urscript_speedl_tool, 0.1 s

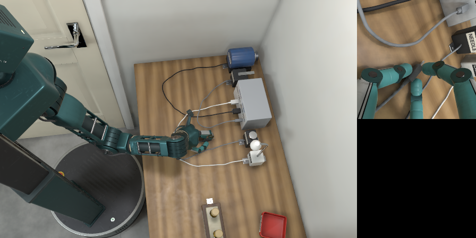R 147 1235 429, 70 69 17, 54 -36 -76, 19, tips 0 -17 152, 16 9 152, -15 9 152. Base. Camera 1255, 3 92 38, 100 -3 0

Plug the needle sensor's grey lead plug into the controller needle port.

speedl(in_tool([0.000, 0.000, 0.000, 0.00, 0.00, 0.00]), a=5)
rq_move(235)
set_thumb([0.000, 0.020, -0.001])
set_index([-0.010, -0.006, 0.001])
set_middle([0.015, -0.009, 0.001])
set_base([0.000, 0.000, 0.00])
